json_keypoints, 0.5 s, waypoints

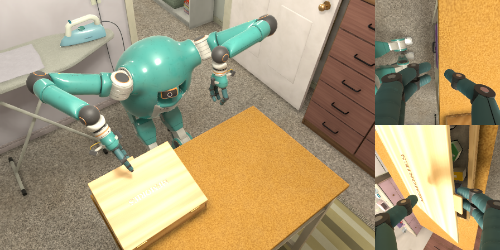R 445 -391 156, 55 23 -81, -84 15 -53, 68, tips 0 -42 146, 12 40 146, -12 46 146. L 361 120 145, 10 -1 -100, 99 -7 10, 22, tips 0 20 145, 12 -19 147, -12 -19 147. Base. Camera 1139 -604 1136, -55 39 -74, 58 82 0
{"right": {"points": [379.4, -418.4, 252.5, 481.8, -397.7, 178.9, 408.1, -384.9, 132.6], "thumb": [0.0, -42.1, 145.5], "index": [11.5, 40.3, 146.2], "middle": [-11.5, 45.6, 146.4]}, "left": {"points": [349.6, 121.0, 264.3, 382.1, 118.6, 146.9, 340.5, 121.5, 142.8], "thumb": [0.0, 20.2, 145.4], "index": [11.5, -18.9, 146.8], "middle": [-11.5, -18.7, 146.7]}, "base": [0.0, 0.0, 0.000]}

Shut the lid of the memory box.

{"right": {"points": [371.0, -423.4, 196.3, 470.5, -399.8, 119.9, 396.3, -386.3, 76.9], "thumb": [0.0, -42.6, 145.5], "index": [11.5, 40.9, 146.2], "middle": [-11.5, 42.5, 146.6]}, "left": {"points": [350.0, 120.8, 264.3, 382.7, 118.5, 146.9, 340.7, 121.3, 142.8], "thumb": [0.0, 19.7, 145.0], "index": [11.5, -19.2, 146.9], "middle": [-11.5, -18.5, 147.0]}}
